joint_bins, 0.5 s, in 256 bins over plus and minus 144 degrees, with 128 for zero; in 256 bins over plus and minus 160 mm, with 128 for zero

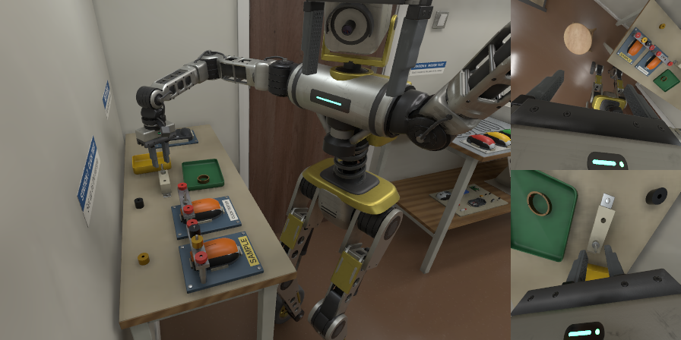R joints 90 80 -98 103 -92 82 103, 390 -416 81, 0 0 -100, 98 18 0, 32. L joints -24 147 57 78 139 -111 37, 381 223 475, 0 0 -100, 0 -100 0, 110. Torso joints 432. Base. Camera 698 435 555, -55 -66 -51, -78 63 1

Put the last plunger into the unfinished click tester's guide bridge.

125 127 127 128 126 124 129 74 128 128 128 128 128 128 128 255 128 128 128 128
